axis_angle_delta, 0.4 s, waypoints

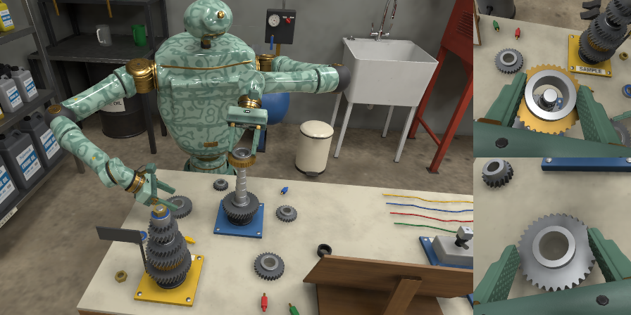R 472 -168 828, -4 76 -65, 100 5 0, 75. L 555 45 1050, 71 -29 -64, -39 -92 -1, 54. Base. Camera 1275 -118 1534, -81 16 -57, 19 98 1

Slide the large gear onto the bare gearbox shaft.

right position: -0.2 1.1 -1.6; rotation: -0.10 0.92 -0.38 0.1; gripper: 3.5
left position: -0.1 0.1 -7.6; rotation: -0.46 -0.88 -0.13 0.2; gripper: 4.4
